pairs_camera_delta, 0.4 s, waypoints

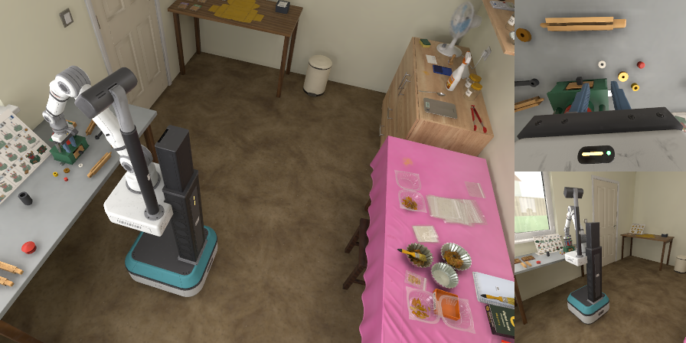R -981 -127 1714, -7 64 77, -27 73 -63, 36. Base. Camera 1441, 7 -64 -77

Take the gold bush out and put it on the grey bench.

position x=-28 y=-103 z=-57 rotation rx=-0.1 ry=+0.1 rz=-0.1 | base forward=+0 left=+0 turn_left=+0.0
